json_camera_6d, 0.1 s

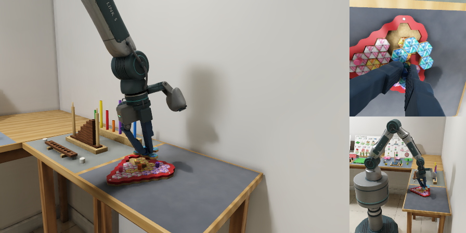R -83 97 673, 14 93 33, 82 -30 49, 11. Camera 307, 5 -98 -21
{"arm": {"position": [-0.083, 0.097, 0.673], "rotation": [-0.552, -0.200, 0.810, 0.821, -0.297, 0.487], "gripper": 0.011}}

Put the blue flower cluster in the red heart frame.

{"arm": {"position": [-0.110, 0.102, 0.681], "rotation": [-0.399, -0.210, 0.893, 0.903, -0.261, 0.342], "gripper": 0.000}}
